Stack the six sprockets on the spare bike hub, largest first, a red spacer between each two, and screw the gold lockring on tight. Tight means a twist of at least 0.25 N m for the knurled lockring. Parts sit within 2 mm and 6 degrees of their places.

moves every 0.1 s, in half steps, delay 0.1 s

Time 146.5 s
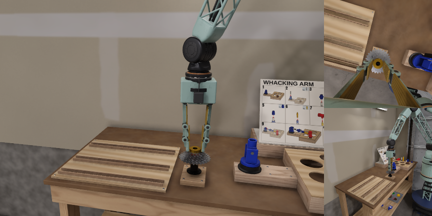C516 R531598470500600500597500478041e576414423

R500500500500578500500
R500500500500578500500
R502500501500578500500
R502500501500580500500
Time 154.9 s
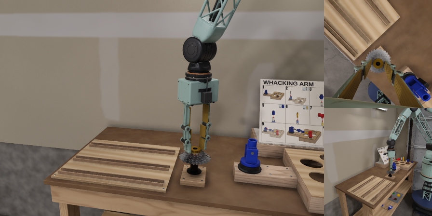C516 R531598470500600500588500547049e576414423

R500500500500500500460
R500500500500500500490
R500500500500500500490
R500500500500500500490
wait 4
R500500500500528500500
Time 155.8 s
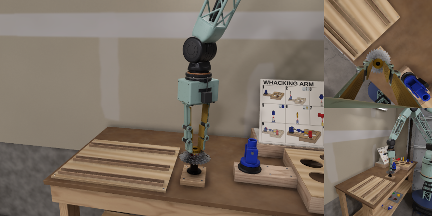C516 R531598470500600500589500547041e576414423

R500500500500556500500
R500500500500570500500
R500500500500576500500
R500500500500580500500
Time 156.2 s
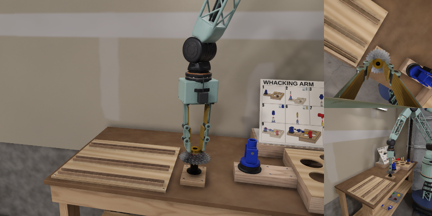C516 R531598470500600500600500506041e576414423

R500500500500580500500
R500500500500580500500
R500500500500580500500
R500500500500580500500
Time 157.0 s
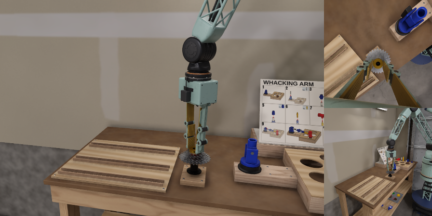C516 R531598470500600500539500408041e576415423

R501500498500580500500
R501500498500580500500
R503500499500580500500
R503500499500578500500
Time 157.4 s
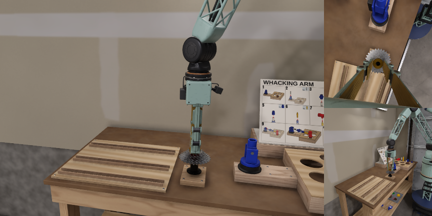C516 R531598471500600500479500402041e576415423

R501500498500578500500
R501500498500580500500
R501500498500580500500
R501500498500580500500
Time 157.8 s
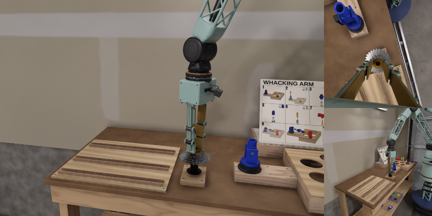C516 R531598471499600500426500432041e576414423

R501500498498580499500
R501500498498580499500
R501500498500580500500
R501500498500580500500
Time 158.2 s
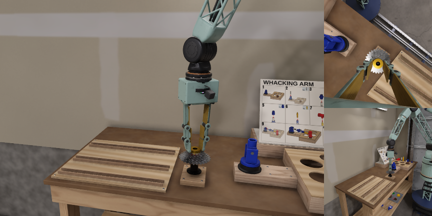C516 R531598471500600500401500487041e576414423

R499500497498580499500
R499500497498578499500
R499500497500580500500
R499500497500580500500
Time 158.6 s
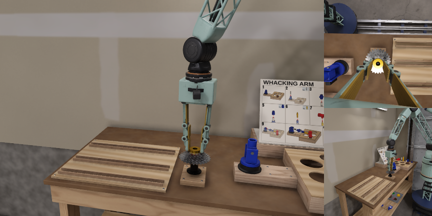C516 R531598471500600501411500546041e576414423

R499500497497580501500
R499500497497580501500
R499500497500578500500
R499500497500572500500
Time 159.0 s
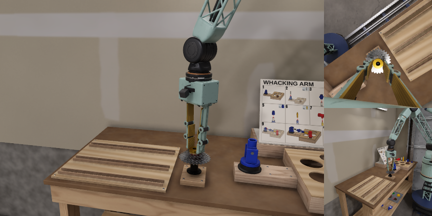C516 R531598471500600500455500589041e576414423

R499500497499564502500
R498500499499548502500
R498500499500532500500
R498500499500516500500
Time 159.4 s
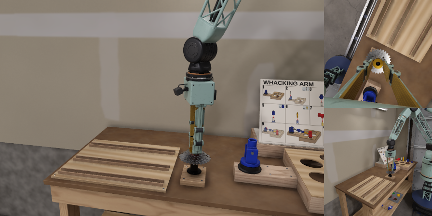C516 R531598471500600500494500600041e576415423

hold
hold
R498500499500518500500
R498500499500534500500
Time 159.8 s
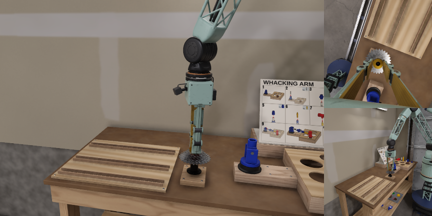C516 R531598470500600500500500600041e576414423

R501500498500540500500
R503500499500540500500
R501500498498540499500
R501500498498538499500
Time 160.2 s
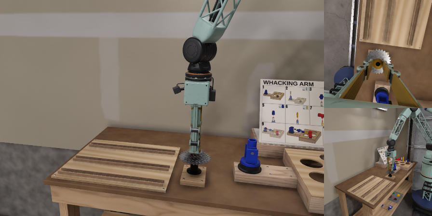C516 R531598471500600501528499596040e576415423

R501500498500534500500
R501498498499528502500
R501498498500518500500
R501498498498508499500
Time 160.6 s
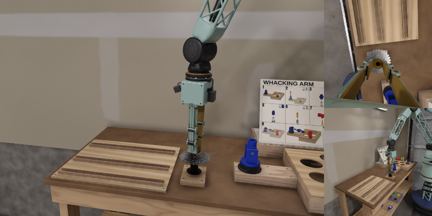C516 R531598471500600500547500588040e576414423

hold
hold
R501500498500502500516
hold
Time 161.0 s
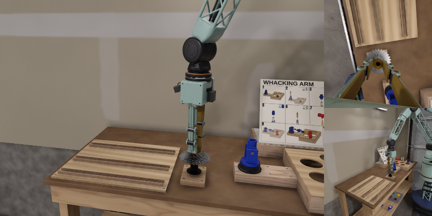C516 R531598471500600500548500588040e576414423

hold
hold
hold
hold
R500500500500482500500
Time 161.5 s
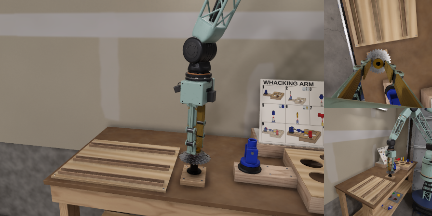C516 R531598470500600500549500587056e576414423

R500500500500462500500
R500498500500454500500
R500498500500452500500
R500500500500454500500
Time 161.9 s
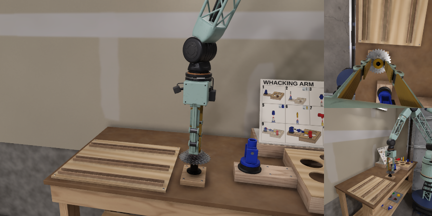C516 R531598470500600500519500598056e576414423

R500502500500458500500
R500500500500474500500
hold
hold
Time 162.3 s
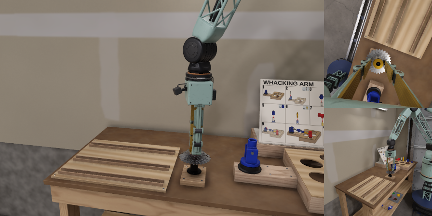C516 R531598470500600500498500600056e576414423

R500502500500500500460
R500502500500500500460
R500500500500500500460
R500498500500500500460
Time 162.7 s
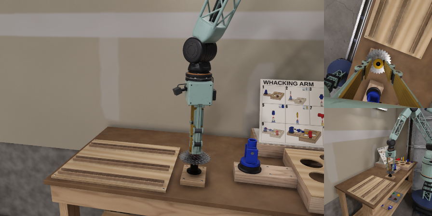C516 R531598470500600500498500600040e576414423

R500498500498500499460
hold
hold
hold
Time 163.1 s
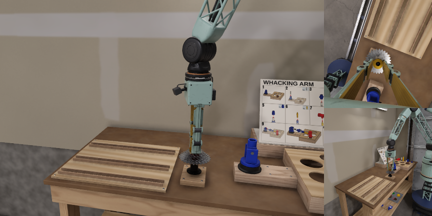C516 R531598471500600500498500600040e576415423

R501500498500518500500
R501500498500536500500
R501500498500546500500
R501500498500546500500
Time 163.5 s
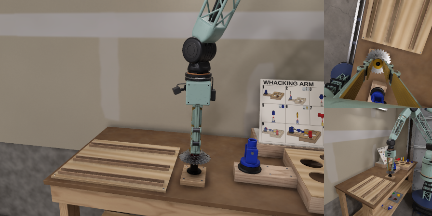C516 R531598471500600500517500598040e576415423

R501500498500546500500
R501500498500544500500
R501500498500536500500
R500498500500524500500
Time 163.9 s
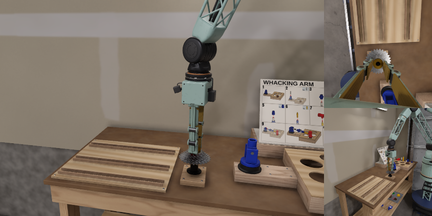C516 R531598470500600500543500590041e576414423

R500498500500514500500
hold
hold
hold
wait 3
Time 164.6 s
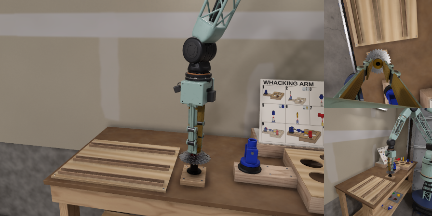C516 R531598470500600500547500588040e576414423

hold
R500498500500504500515
hold
hold
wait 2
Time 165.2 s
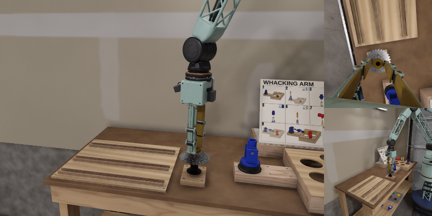C516 R531598470500600500548500587056e576414423

hold
R498496499500500500524
R500490500
R500478500499500504500
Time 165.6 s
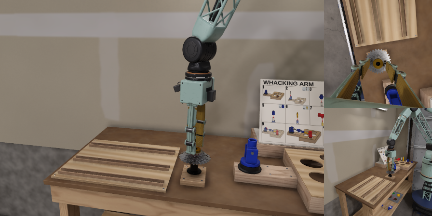C516 R531597470500600500549500587079e576414422

R502468501499500508500
R505456504500500515500
R507446509501500520500
R511442515499500523500
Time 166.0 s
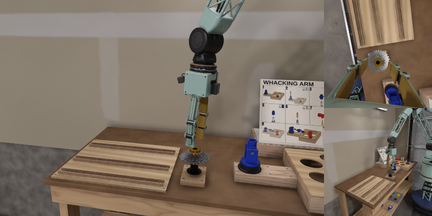C516 R532587471490600501549504587080e585407419

R511446522499500523500
R509454525499500523500
R509462525498500525500
R510470523498500525500
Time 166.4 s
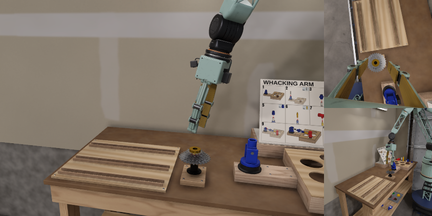C516 R534577476473596501547512587080e598401418

R510478519498500525500
R505486515500500522500
R506490511501500518500
R504494506501500513500
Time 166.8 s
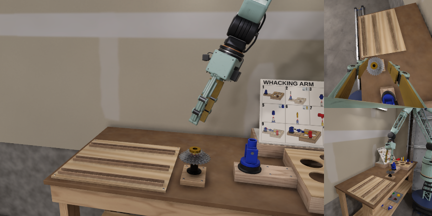C516 R536573480459591501545519587080e605399420

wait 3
R500500500
hold
hold
R500502500
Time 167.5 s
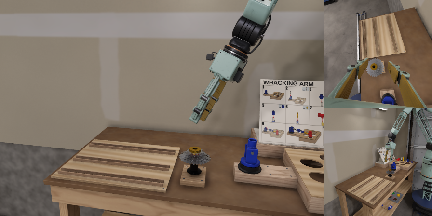C516 R536573480456590502544520587080e606399421

hold
hold
hold
hold
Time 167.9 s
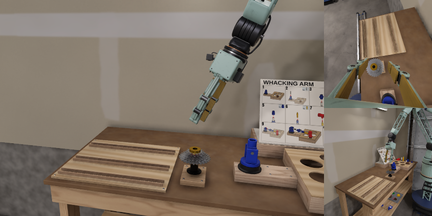C516 R536573480456590502544520587080e606400421

hold
hold
hold
hold
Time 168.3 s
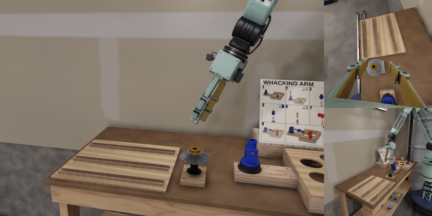C516 R536573480456590502544520587080e606400421

hold
hold
hold
hold
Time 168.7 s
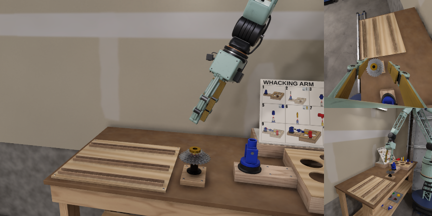C516 R536573480456590502544520587080e606400421

done
